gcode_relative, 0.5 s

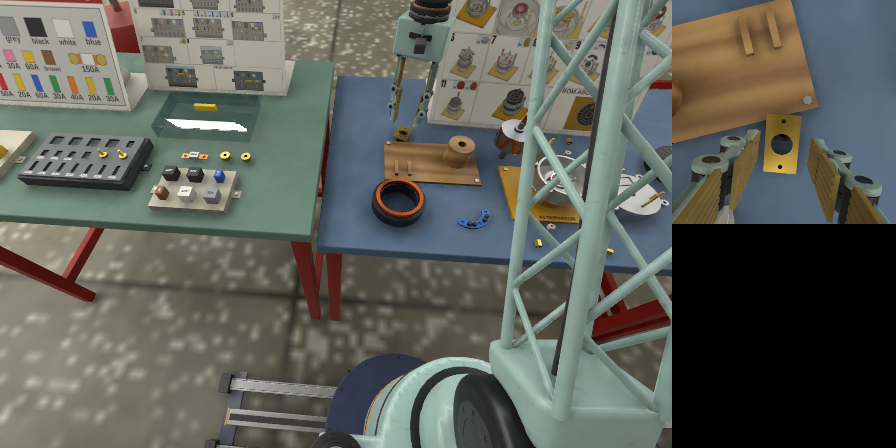R 785 61 872, -17 3 -98, 38 92 -4, 54. Base. Camera 49 215 1443, 53 3 -85, 7 -100 0

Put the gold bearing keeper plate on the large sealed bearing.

G91 G1 X0.0 Y-2.1 Z-12.0 A1.4 B1.2 C1.5 S53.7
